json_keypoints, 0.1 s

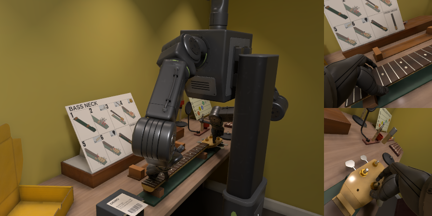R 196 -394 9, 0 0 -100, 26 -96 0, 16, tips 12 19 104, 13 60 105, 6 36 62, -8 34 54, -18 34 49. L 197 127 5, 2 -44 -90, -100 -5 0, 34, tips 12 -8 105, 12 -71 105, 5 -38 53, -8 -36 47, -18 -35 43. Base. Camera -350 892 525, 56 -79 -24, -81 -59 3
{"right": {"points": [195.8, -394.6, 128.8, 191.2, -376.9, 8.9, 200.7, -411.7, 8.8], "thumb": [12.5, 19.3, 104.3], "index": [12.6, 59.8, 105.4], "middle": [5.5, 36.2, 62.3], "ring": [-8.2, 34.1, 54.4], "little": [-18.4, 33.7, 48.8]}, "left": {"points": [194.9, 179.5, 112.3, 169.9, 125.5, 4.7, 224.0, 128.0, 4.5], "thumb": [12.5, -7.6, 104.5], "index": [12.5, -70.7, 105.5], "middle": [5.5, -37.9, 52.6], "ring": [-8.2, -35.7, 47.3], "little": [-18.4, -34.8, 42.8]}, "base": [0.0, 0.0, 0.000]}

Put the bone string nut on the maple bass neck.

{"right": {"points": [195.9, -394.2, 130.8, 191.2, -376.4, 10.9, 200.7, -411.2, 10.8], "thumb": [12.7, 19.4, 104.3], "index": [12.5, 59.3, 105.4], "middle": [5.5, 36.3, 62.6], "ring": [-8.2, 34.4, 55.4], "little": [-17.4, 32.7, 49.8]}, "left": {"points": [194.8, 179.5, 113.2, 177.0, 125.9, 5.5, 216.4, 127.8, 5.3], "thumb": [13.9, -21.8, 103.5], "index": [14.1, -55.7, 104.3], "middle": [5.5, -38.0, 52.5], "ring": [-8.2, -35.8, 47.3], "little": [-18.2, -34.9, 42.7]}, "base": [0.1, -0.1, 0.000]}
